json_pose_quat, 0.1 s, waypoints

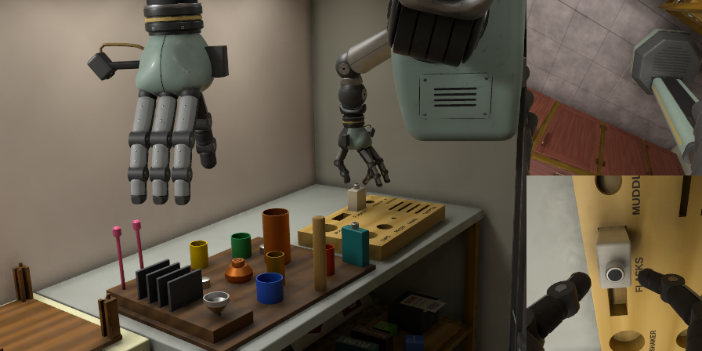R 289 -715 128, -3 1 -100, -93 38 3, 38, tips 0 -29 145, 23 82 143, 0 27 146, -23 82 143. L 334 448 433, 0 0 -100, 0 -100 0, 126, tips 0 76 145, 23 -74 147, 0 -74 147, -23 -74 147. Base. Camera 70 1122 599, 25 -94 -24, -97 -24 -5
{"right": {"position": [0.289, -0.715, 0.128], "rotation": [0.008, 0.558, -0.830, -0.012], "gripper": 0.038, "thumb": [0.000, -0.029, 0.145], "index": [0.023, 0.082, 0.143], "middle": [0.000, 0.027, 0.146], "ring": [-0.023, 0.082, 0.143]}, "left": {"position": [0.334, 0.448, 0.433], "rotation": [0.000, 1.000, 0.000, -0.001], "gripper": 0.126, "thumb": [0.000, 0.076, 0.145], "index": [0.023, -0.074, 0.147], "middle": [0.000, -0.074, 0.147], "ring": [-0.023, -0.074, 0.147]}, "base": [0.000, 0.000, 0.000]}

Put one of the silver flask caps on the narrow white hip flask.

{"right": {"position": [0.290, -0.710, 0.154], "rotation": [0.010, 0.554, -0.832, -0.017], "gripper": 0.040, "thumb": [0.000, -0.029, 0.144], "index": [0.023, 0.092, 0.137], "ring": [-0.023, 0.092, 0.137]}, "left": {"rotation": [0.001, 1.000, 0.000, -0.001]}}
